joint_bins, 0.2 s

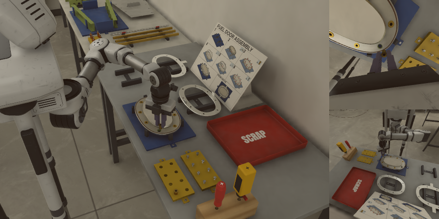R joints -58 100 77 131 74 93 -114, 584 -54 945, 0 0 -100, 63 -77 1, 16. Torso joints 588. Base. Camera 191 -951 1788, 33 71 -62, 91 -41 1

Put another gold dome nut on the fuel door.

123 124 134 130 135 126 132 0 128 128 128 128
